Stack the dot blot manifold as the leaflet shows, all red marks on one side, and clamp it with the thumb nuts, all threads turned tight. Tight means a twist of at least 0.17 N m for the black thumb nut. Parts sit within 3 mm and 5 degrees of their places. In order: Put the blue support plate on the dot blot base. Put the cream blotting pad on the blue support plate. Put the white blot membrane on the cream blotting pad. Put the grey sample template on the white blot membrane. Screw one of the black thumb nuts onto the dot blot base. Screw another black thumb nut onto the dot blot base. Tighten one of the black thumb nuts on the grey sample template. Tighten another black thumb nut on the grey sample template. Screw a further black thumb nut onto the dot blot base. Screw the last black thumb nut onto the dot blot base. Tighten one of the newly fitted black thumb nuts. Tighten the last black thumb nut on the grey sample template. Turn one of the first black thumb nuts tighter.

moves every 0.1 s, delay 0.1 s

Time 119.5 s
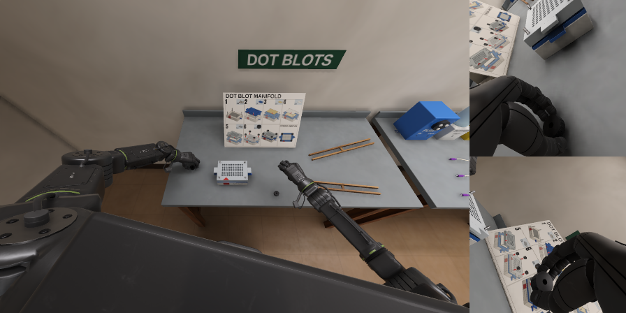C556 R553657340482568571443434549018t513523604i520553605m505553605r491536547l482535543e597612234 L441685356500600500406500467025t513480605i520442606m505442605r492467555l482467550e405590299

Lt500495500i500506500m500505500
Lt500500499i500501500m500505500
Lm500503500
Lt500493498i500504499m500501499
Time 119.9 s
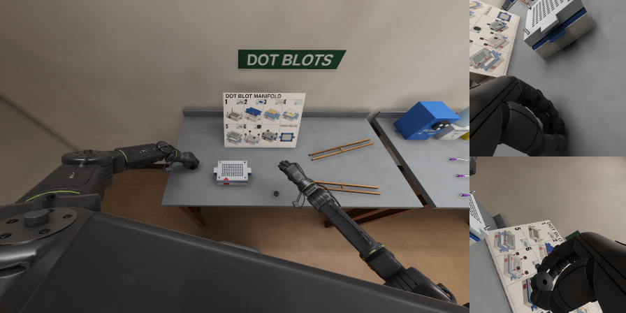C556 R553657340482568571443434549018t513523604i520553605m505553605r491536547l482535543e597612235 L441685356500600500406500467020t513479605i520446606m505446606r492467555l482467550e405590299

Lt501487497i499507498m500503498r500500498l500500498
Lt501489498i500506498m500502498l501500498
L500497499t501490498m500504498r500500497
L500494499l501500498
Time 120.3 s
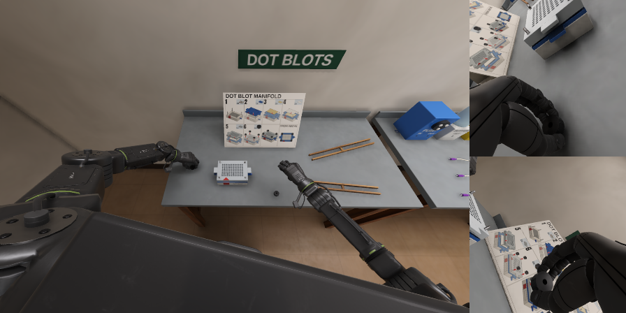C556 R553657340482568571443434549018t513523604i520553605m505553605r491536547l482535543e597612234 L441685356500600500406500467018t513477604i520447605m505446605r492467554l482467548e405590299

L500490499t501490498r500500498
L500486499r500500498l500500498
L500481499r500500498l500500498
L500476498i498506499r500500498
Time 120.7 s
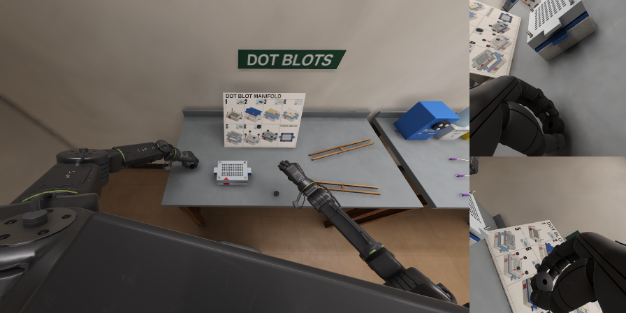C556 R553657340482568571443434549018t513523604i520553605m505553605r491536547l482535543e597612234 L441682356500600500406500466018t513477605i521447605m506446605r492467551l482467546e402587299

L501472499
L501473498r500499498l500499498
L501477499
L501482499
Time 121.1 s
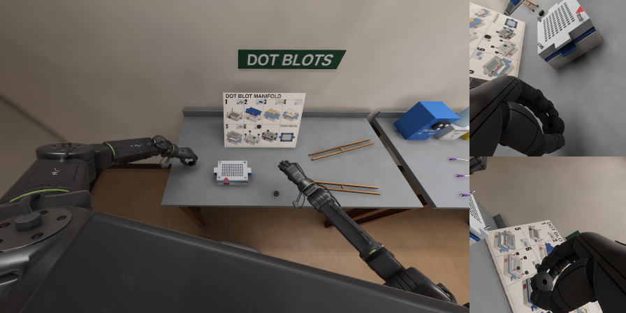C556 R553657340482568571443434549018t513523604i520553605m505553605r491536547l482535543e597612235 L441673356500600500406500466018t513477605i520446606m506446605r492466549l482466544e397580299

L500489499
Lt502489498r499499499l500499499
L500498499
hold
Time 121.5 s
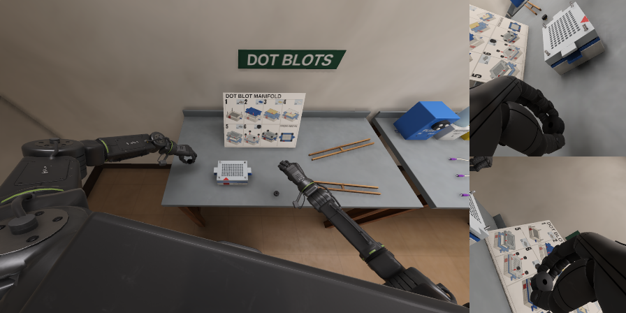C556 R553657340482568571443434549018t513523604i520553605m505553605r491536547l482535543e597612235 L441669356500600500406500466018t513477605i520446606m506446605r492465548l482466543e396578298

Lt501489497i499507498r500499499
Lm499505499 B500500501
Lt501488497r500499499 B503499507
B507496518
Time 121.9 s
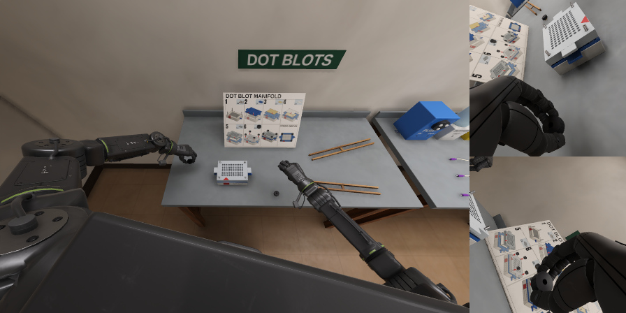C556 R553657340482568571443434549018t513523604i520553605m505553605r491536547l482535543e597612235 L441669356500600500406500467018t513477605i520446606m505446605r491464547l482465543e396578298

Lm500505498 B513493532
B518491546
B523490557
B527489566
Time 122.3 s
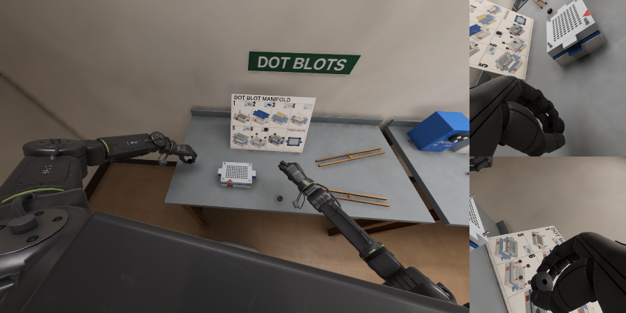C556 R553657341483568571443434549018t513523604i520553605m505553605r491536547l482535543e598612239 L441669357500600500406500467018t513477605i520446606m505446605r491464547l482465543e395579298

B530487572
B532486577
B532486579
B532487579
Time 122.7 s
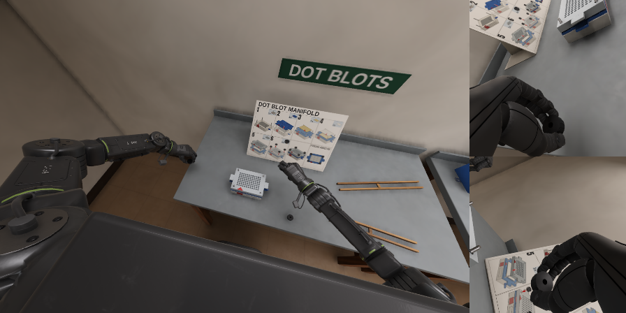C556 R553657340482568571443434549018t513523604i520553605m505553605r491536547l482535543e598612239 L441669357500600500406500466018t513477605i520446606m505446605r491464547l482465543e395578297

B530487575
B528488569
B525489560
B521491550
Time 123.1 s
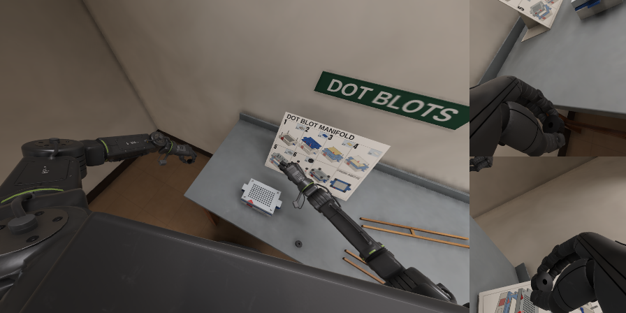C556 R553657340482568571443434549018t513523604i520553605m505553605r491536547l482535543e598612237 L441669356500600500406500466018t513477605i520446606m505446605r491464547l482465543e395578297

B515493539
B509495526
B504498512
hold
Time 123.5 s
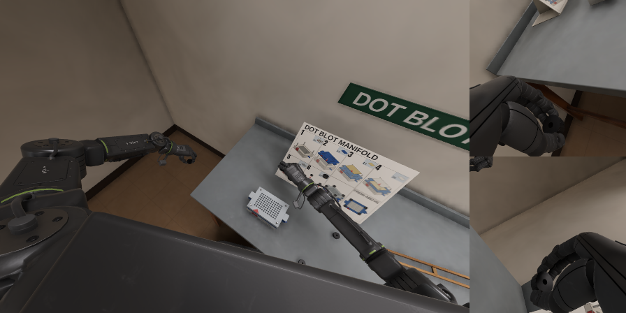C556 R553657340482568571443434549018t513523604i520553605m505553605r491536547l482535543e597612234 L441669356500600500406500466018t513477605i520446606m505446605r491464547l482465543e395578297

hold
hold
hold
R501500499498498497500 L507499495500504500500
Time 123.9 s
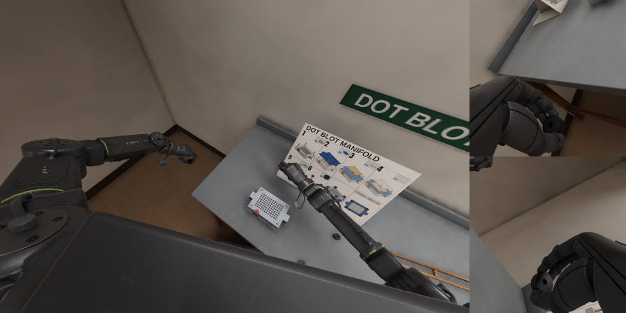C556 R553657340483568571443434549018t513523604i520553605m505553605r491536547l482535543e597612235 L441669356500600500406500467018t513477605i520446606m505446605r491464547l482465543e396578299

R500499497496495494500 L514498489500507500500
R500498493493492491500 L527496479500511500500
R500498488490490489500 L538494472500512500500
R501499484488489488500 L545494467500512500500
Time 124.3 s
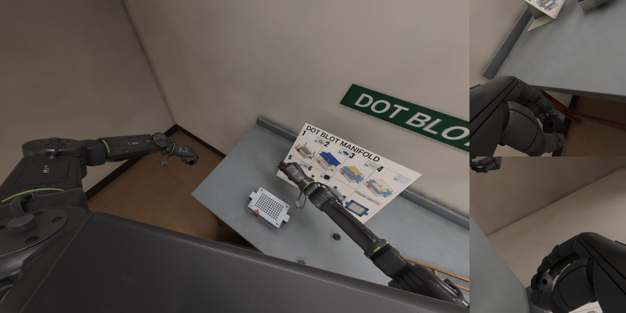C556 R553657339483573567436441549018t513523604i520553605m505553605r491536547l482535543e604606238 L447669352500600500403500475018t513477605i520446606m505446605r491464547l482465543e396577299

R501500480488488487500 L548494465500510500500
R502501476488487488500 L548494464500509500500t501487496i499508497
R502501473487486488500 L548493464500509500500
R502502471487486489500 L548493464500509500500
